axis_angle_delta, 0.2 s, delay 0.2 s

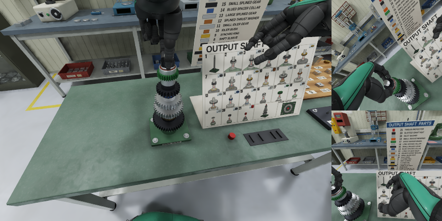R 501 -159 300, 0 62 -79, 100 0 1, 32, tips 16 15 125, 15 79 126, 6 44 74, -10 40 66, -21 39 60. L 469 38 293, 0 1 -100, -99 -15 0, 24, tips 16 -28 124, 24 -67 125, 6 -68 125, -10 -42 56, -22 -41 51. Base. Camera 192 9 431, 66 9 -75, 11 -99 -3

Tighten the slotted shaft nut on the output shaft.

right position: 0.0 0.1 0.0; gripper: 3.2; thumb: 0.0 0.0 0.0; index: 0.0 0.0 0.0; middle: 0.0 0.0 0.0; ring: 0.0 0.0 0.0; little: 0.0 0.1 -0.1
left position: 0.0 0.1 0.1; rotation: 0.00 0.00 -1.00 12.9; gripper: 0.9; thumb: 0.0 -2.7 -1.0; index: -0.2 1.4 -0.4; middle: 0.0 1.3 -0.5; ring: 0.0 -0.1 -0.1; little: 0.1 0.0 0.1
base: 0.0 0.0 0.0
